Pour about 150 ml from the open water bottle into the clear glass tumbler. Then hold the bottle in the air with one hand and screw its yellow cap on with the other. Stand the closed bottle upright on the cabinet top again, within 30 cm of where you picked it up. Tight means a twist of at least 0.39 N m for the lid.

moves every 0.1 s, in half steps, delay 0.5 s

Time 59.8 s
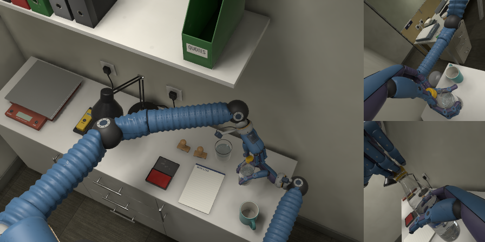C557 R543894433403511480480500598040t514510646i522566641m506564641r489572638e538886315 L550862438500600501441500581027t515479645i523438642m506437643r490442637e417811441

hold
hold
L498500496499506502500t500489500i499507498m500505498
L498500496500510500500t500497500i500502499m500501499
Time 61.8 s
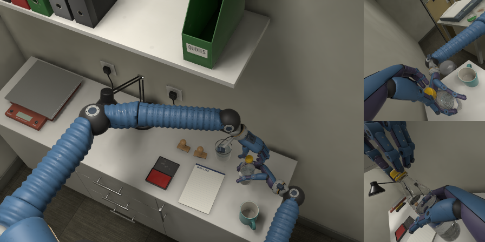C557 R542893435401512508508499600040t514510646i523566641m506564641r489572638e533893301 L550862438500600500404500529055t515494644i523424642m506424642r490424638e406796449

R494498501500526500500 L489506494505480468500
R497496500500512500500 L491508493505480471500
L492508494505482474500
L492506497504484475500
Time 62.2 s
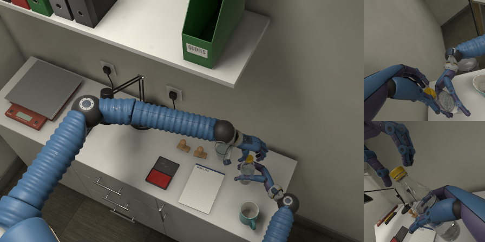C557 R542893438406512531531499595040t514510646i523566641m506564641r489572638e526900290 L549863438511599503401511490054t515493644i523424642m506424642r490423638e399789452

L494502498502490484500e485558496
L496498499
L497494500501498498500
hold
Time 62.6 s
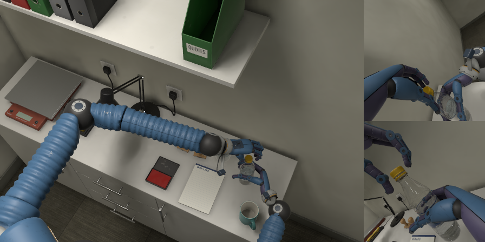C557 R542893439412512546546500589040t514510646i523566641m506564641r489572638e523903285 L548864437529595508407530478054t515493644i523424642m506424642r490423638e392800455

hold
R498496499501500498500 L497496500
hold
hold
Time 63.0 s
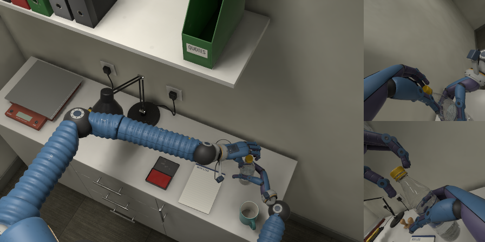C557 R542893439412512546546500589040t514510646i523566641m506564641r489572638e522903285 L548866437539591512413541472054t515493644i523424642m506424642r490423638e388812454

hold
Rt501520501i499487496r500495499 L493494499t500498500i500502500m500501500r500502500
L490494503t500495500i500505500m500504500r500505500
Li500505500r500505500
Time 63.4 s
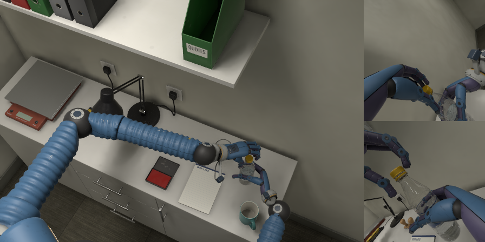C557 R542893439412512546546499589040t514510646i523566641m506564641r489572638e522903285 L548866437539591512413541472054t515493644i523424642m506424642r490423638e388812454

Rt502519500i498486496m499494497 Lt499495500i500505500m500504500r500505500
L497496498t499495500i500505500m500504500r500505500
Lt500495500i500501500m500504500r500505500
Lt500495500i500499500m500504500r500505500
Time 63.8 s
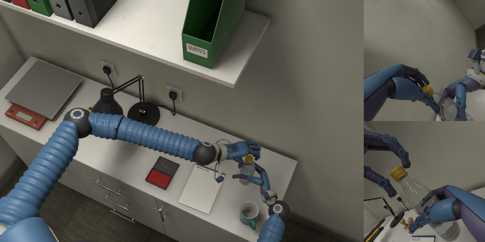C557 R542893439412512546546499589039t514510646i523566641m506564641r489572638e522903285 L548865437539591512413541472054t515493644i523424642m506424642r490424638e387812454

Rr501495498 Lt500495500m501500500r500505500
Lt500495500r500505500
Lt500499500i500501500r500501500
Lt500489500i499508498m500506498r500499500
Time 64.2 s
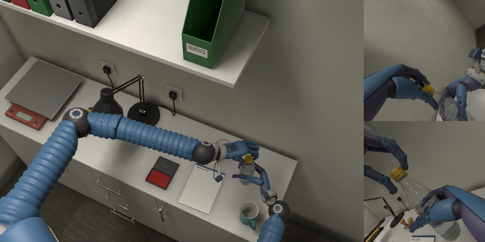C557 R542893439412512546546499589038t514512646i522566640m506563641r489572638e522903285 L547865437539591513413541472041t515485644i523430642m506429642r490430638e387812455

Lt501476499i499515496m499510497
Lt502465497i498519494m499512496
Lt502473498i498516495
Lt502481498i498515496m500513496r500502500
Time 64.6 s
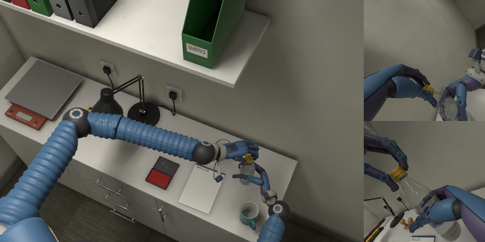C557 R542893439412512546546499589038t514511646i522566640m505563641r490571637e522903285 L547865437539591513413541472035t515479644i523429642m506429642r490437637e387812455

Lt502480497m501511497
Lt502480498
R497494500500498500500 L496494499500502500500i498514496
R498496499498484499500 L496496502500516500500
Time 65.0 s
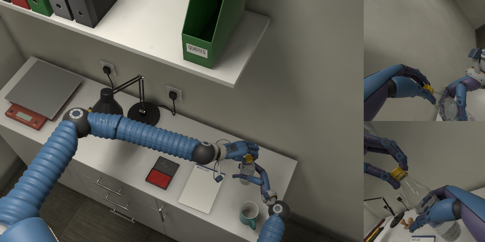C557 R542893439412512546546499589038t515512646i522566640m505563641r490571637e522903285 L547865437539591513413541472027t515472645i523431642m505429642r490436638e387812455

R498496496498470499500 L496496502502530501500
R501494496498462499500 L496496505502538501500e504426508
R502494494498460499500 L495496504500538500500e514400505
R504494495498462499500 L496494502500538500500t500479498
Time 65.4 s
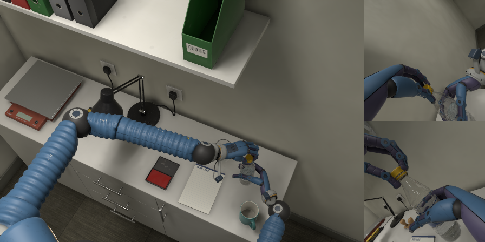C557 R542893439412512546546499589038t515512646i522566640m505563641r490571637e522903286 L547865437539591512413541472026t515471645i523431642m506429643r490438638e386812455

R502496494498464499500 L497498500500538500500t499476497i498517495m500511497
R501492496498464499500 L499494502500534500500t498472496i499519494m500512496
R501492496497466498500 L497492508501530498500t497469495i499520493m501512496
R500494497497472498500 L494492508500526500500t495469495m501512496
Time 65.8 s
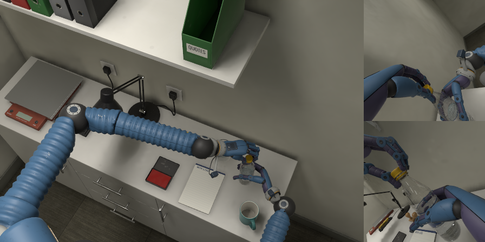C557 R541894438405512530530500595038t514512646i522566640m505564641r490572638e527900292 L547866438540591506409541488026t516472645i523431642m506429643r490438637e386804456

Lt493470495
R496494499500494497500 L494494501502506501500i497515495m501514495
Lt494471495i497512496
hold
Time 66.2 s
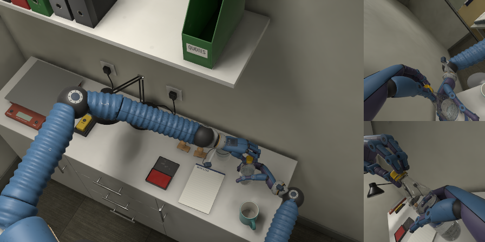C557 R543893435401511502502500600039t514511646i522567640m505564641r490572637e535891305 L548865438541591495410542514025t520471645i523431642m504431643r490438637e398767450

R497498498
R498498496500492500500 L498496499501510498500e529496485
R498498496500488500500 L500496500501518498500t493472495m501515494e536492480
R497498498503490500500
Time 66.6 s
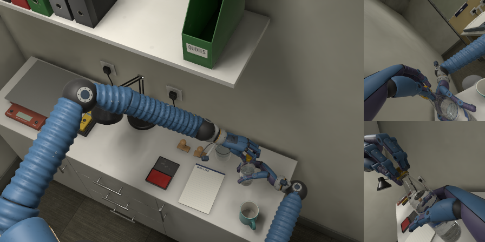C557 R543893434401512493493501600039t516512646i521567640m505564641r490571637e537889308 L547865439540591491412541522020t518469645i524437641m505430643r489438638e404758446

R497496498503494500500 L497496500502508501500
Lt492472495i499511497r501506498
L497494498501502498500
Lt491473495m501516494
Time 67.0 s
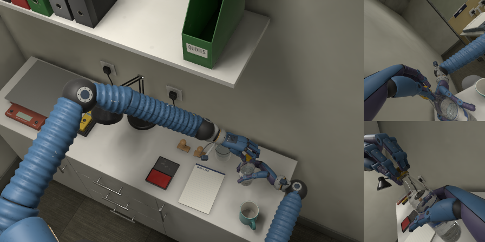C557 R543893434401512491491502600039t516512646i521567640m505564641r490571637e537888309 L547865439540591490412542524020t518468645i523436641m504429643r489438638e405757445

hold
R497498498
R497498498501496498500 L500496500501506498500t490472495i499509497r502504498e512514497
R498498496501490498500 L499496502501516498500e519512492
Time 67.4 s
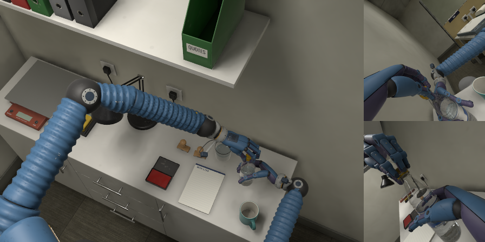C557 R543893434402512487487501599038t517512646i521568640m505563641r490571637e538887312 L547865439539591488414541530019t518468645i523438641m505429643r489438638e408754443

R497498498500488500500 L497496500501516498500
Lt489472494r501505498e516512495
L498496499501504498500
R494496495
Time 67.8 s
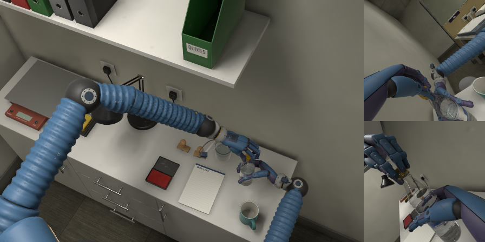C557 R543893434402512486486501599038t517512646i521568640m505563641r490571637e538886312 L547865439539591488414541530019t517468645i523438641m505430643r488438638e408755443

L498494499
R495498496501496498500 L498496499501504498500t488473494m501516493r502504499e510516500
R497498498501490498500 L499496502501514498500e516524499
R497498498500488500500 L500496503501518498500e516528499
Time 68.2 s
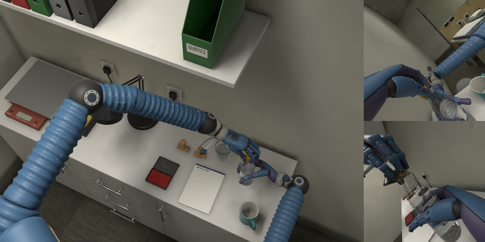C557 R544893434402512481481502598038t516512646i521567640m505563641r490571637e539885315 L547865439538591485416541536018t517467645i523438641m505430643r489438637e410755442

R496498499500490500500 Lt488473494r502502499
hold
hold
Lt488474494i499508497r502505498
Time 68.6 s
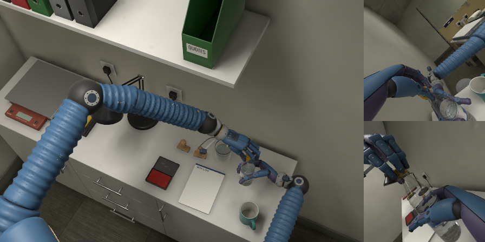C557 R544893434403512481481502598038t516512646i521567640m505563641r490571637e539885315 L547865439538591484417541537018t516467645i523438641m505429643r488439637e410755442

R495496496
R495498496500494500500 L500496500501510498500e515520497
R497498498500490500500 L500496503502520497500e518528496
L500496503503520500500e520532498
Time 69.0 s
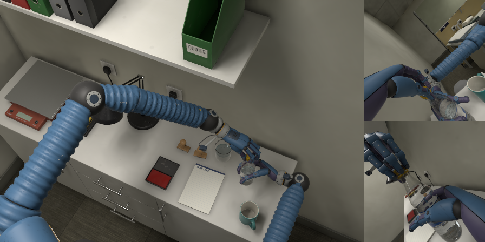C557 R544893434404512476476501597037t516512646i522567640m505562640r490571637e539883317 L547865440537591482419541543018t515467645i523438641m505429643r488438638e411757442

R497496498501494498500 L498496499503512500500
Rt500524499i499479495m500492499 L498496496501506498500i498507498m501518492r502507498
L497494498
R495496496
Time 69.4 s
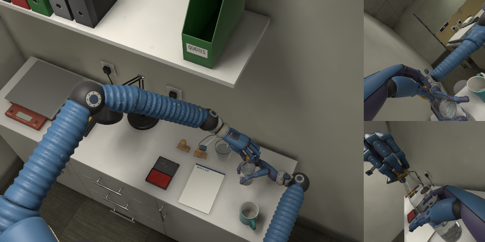C557 R544893433404511475475501597037t516512646i522567640m505562640r490571637e539883318 L547865439537591481420541544018t515467645i524439641m505428644r488438637e411757442

Rt500526499i499478495m500493498
R497498498500496500500 L498496499501506498500r502505498
R497498498500492500500 L500496500501516498500e518530496
R497496498501488498500t500528500i498477495m500492498 L500496503501520498500e520538498
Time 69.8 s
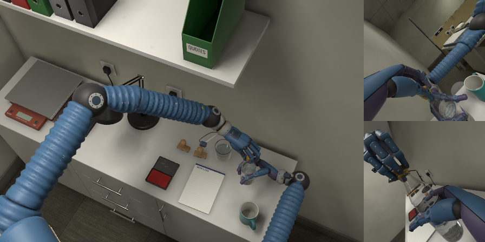C557 R544893433405512473473501596035t516513646i522567640m505558640r490569637e540882319 L547865440535591479424541551018t515466645i523439641m506428643r488438637e412760442

L499496502501514498500
hold
hold
hold
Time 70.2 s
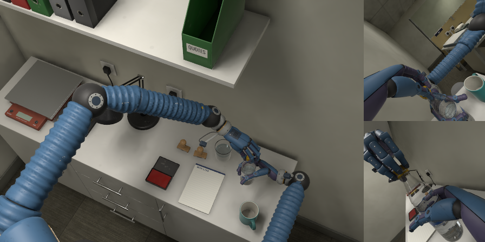C557 R544893433405511472472502596035t516512646i523567640m506557640r490569637e540882319 L547865440535591478425541552018t515466645i523438641m506428643r488438638e413760442

hold
hold
hold
hold
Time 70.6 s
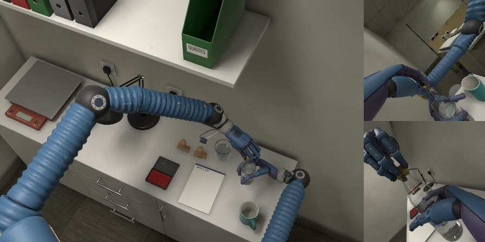C557 R544893433406512468468502595032t516514647i523566641m506556640r490569637e540880322 L547865440533591476429541558018t515466645i523438642m507428643r488438637e414763442

Lt487476494m499520492r503505498
hold
hold
hold
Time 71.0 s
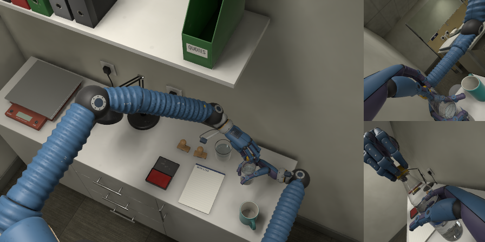C557 R544893433406512468468502595032t516514647i523566641m506556640r490569637e540880322 L547865440533591476430541558018t515466645i523438642m507428643r488438637e414763442

hold
hold
hold
hold
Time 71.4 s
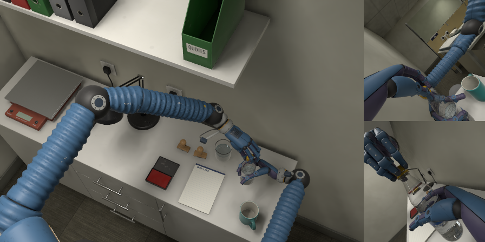C557 R544893433406512468468502595032t516514647i523566641m506556640r490569637e540880322 L547865440533591476430541558019t514467645i523438642m506428643r488438637e414763442

hold
hold
R497496498500492500500 L499494502501512498500e516534499
R497496498500486500500 L500496503501520498500e518548499
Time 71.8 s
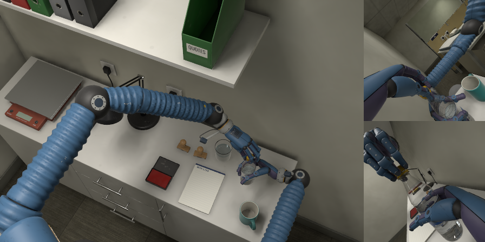C557 R544893433406512468468502595032t516514647i523566641m506556640r490569637e540880322 L547865440533591476430541558019t514467644i523438642m506428643r488438637e414763442

L500496503503516500500
hold
R495496496503496500500
Lt491474495m500521491r503503500
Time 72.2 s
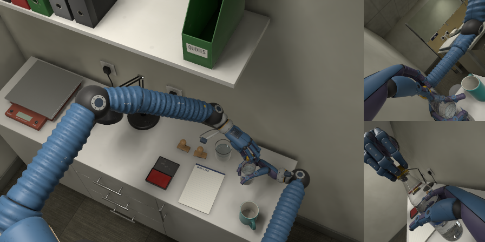C557 R544893433406512468468502595032t516514647i523566641m506556640r490569637e540880322 L547865440533591476430541558019t514467644i523438642m506428643r488438637e414763442

hold
hold
R496498499501492498500 L499496502498512499500r502500500e516542499
R497498498500488500500 L499496502500522500500e520556498
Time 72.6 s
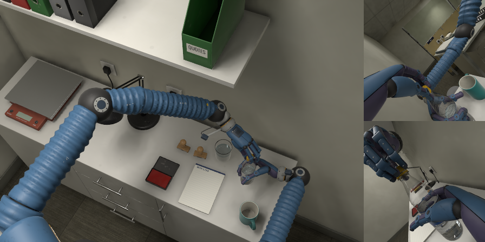C557 R545893433408511464464502593031t515514647i523565641m506556640r490569637e541879325 L548865440531591474435540564020t512467644i523436642m506427644r488439636e415766442

R497496498500488500500 L498496503501518498500
R496496499 Lt492474495i498512496m500521490
R495496496501496498500
R495496496
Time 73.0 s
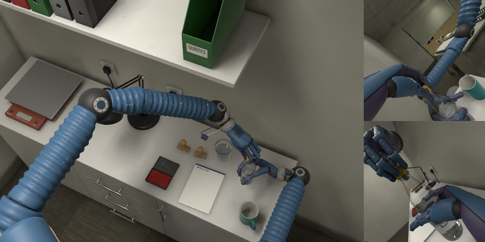C557 R545893432408511463463502593031t515514647i523565641m506556640r490569637e541879325 L548865440531591474435540564020t512467644i524436642m506427644r489440637e415766442

hold
R496496499500492500500 L500494500500510500500
R497496498500488500500 L502494501500520500500e531546486
R498496499500488500500 L500494503501520498500
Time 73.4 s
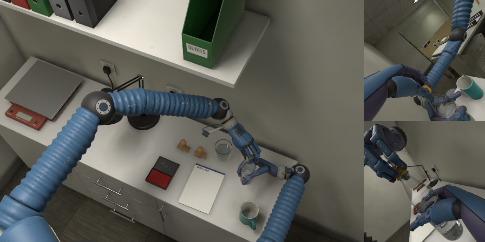C557 R545893432410511459459502591031t515514647i523565641m506556640r490569636e541877328 L548866440529591471441541570020t513467645i524435642m505427644r489440636e416772442

L497494500m501522490r502497502
hold
Lt502470494i497519492m501519494r501502500
hold
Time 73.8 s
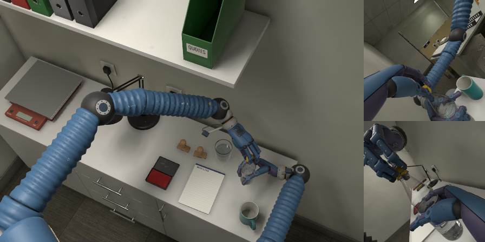C557 R545893432410511457457501590031t515514647i524565641m506556640r490569637e541876329 L548865440528591470443541571020t514466645i524435643m505427644r489441636e418774442

hold
hold
hold
hold
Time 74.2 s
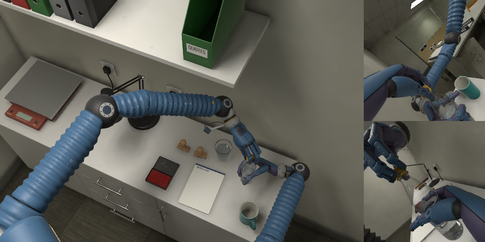C557 R545893432411511455455502589031t515514647i524565641m506556640r490569636e541875330 L548866441526591469447541574020t515466645i524435643m505427644r489442636e418776442

R495496496501498498500
Lt498471494i497519493m501518494r501501501
R497496498 L496492499
hold
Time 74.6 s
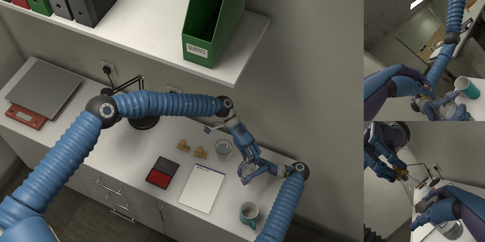C557 R545893432412511454454502589030t514514647i524565641m506555640r490568636e541874331 L548865441526591469448541575018t520465645i524435642m505429644r489444635e419776441

hold
hold
hold
hold
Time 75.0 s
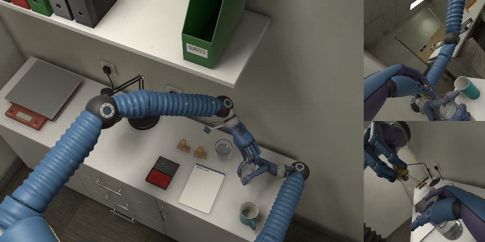C557 R545893432412511454454502589030t514515647i524565641m506555640r490568636e541874331 L548865440526591469448541575018t520465645i524435642m505429644r489445635e419776441

hold
hold
hold
Lt498472495m501515495r500499501
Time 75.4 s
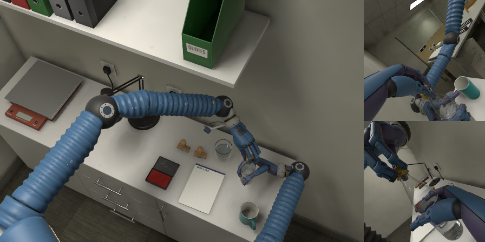C557 R545893432412511454454502589030t514515647i524565641m506555640r490568636e541874331 L548865440526591469448541575018t521465645i524436642m505429644r489446636e419776441

Lt498487498i499509497m500508497e508526499
L496492499t500501500i500499500m500501500r501500500
L496492499m500499500r500499500
Lt499500500
